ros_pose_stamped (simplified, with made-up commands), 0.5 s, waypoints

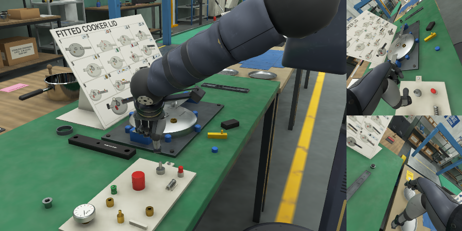R 417 -437 254, 0 0 -100, 100 0 0, 96, tips 15 -12 123, 21 106 124, 4 106 125, -13 107 122, -28 104 102. L 300 459 72, 1 0 -100, -63 78 -1, 18, tips 17 -24 107, 17 -70 108, 6 -44 74, -10 -40 66, -22 -39 60. Camera -138 1005 457, 53 -75 -39, -82 -58 -1
right_pose: {position: {x: 0.4168, y: -0.4365, z: 0.2536}, orientation: {x: -0.707, y: -0.707, z: 0.000, w: 0.000}}
right_gripper: {position: 0.0960}
right_thumb: {thumb_x: 0.0149, thumb_y: -0.0120, thumb_z: 0.1231}
right_index: {index_x: 0.0211, index_y: 0.1056, index_z: 0.1242}
right_middle: {middle_x: 0.0039, middle_y: 0.1063, middle_z: 0.1253}
right_ring: {ring_x: -0.0125, ring_y: 0.1067, ring_z: 0.1216}
right_little: {little_x: -0.0282, little_y: 0.1044, little_z: 0.1022}
left_pose: {position: {x: 0.3002, y: 0.4585, z: 0.0717}, orientation: {x: -0.335, y: 0.942, z: -0.004, w: 0.003}}
left_gripper: {position: 0.0175}
left_thumb: {thumb_x: 0.0167, thumb_y: -0.0241, thumb_z: 0.1066}
left_index: {index_x: 0.0168, index_y: -0.0695, index_z: 0.1082}
left_middle: {middle_x: 0.0062, middle_y: -0.0439, middle_z: 0.0741}
left_ring: {ring_x: -0.0101, ring_y: -0.0401, ring_z: 0.0661}
left_little: {little_x: -0.0215, little_y: -0.0391, little_z: 0.0596}

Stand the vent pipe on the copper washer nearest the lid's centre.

right_pose: {position: {x: 0.4173, y: -0.4364, z: 0.2535}, orientation: {x: -0.707, y: -0.707, z: 0.000, w: 0.000}}
left_pose: {position: {x: 0.2835, y: 0.4739, z: 0.0641}, orientation: {x: -0.339, y: 0.941, z: -0.002, w: 0.003}}
left_thumb: {thumb_x: 0.0167, thumb_y: -0.0246, thumb_z: 0.1066}
left_index: {index_x: 0.0165, index_y: -0.0690, index_z: 0.1081}
left_middle: {middle_x: 0.0062, middle_y: -0.0439, middle_z: 0.0742}
left_ring: {ring_x: -0.0101, ring_y: -0.0399, ring_z: 0.0654}
left_little: {little_x: -0.0210, little_y: -0.0390, little_z: 0.0590}
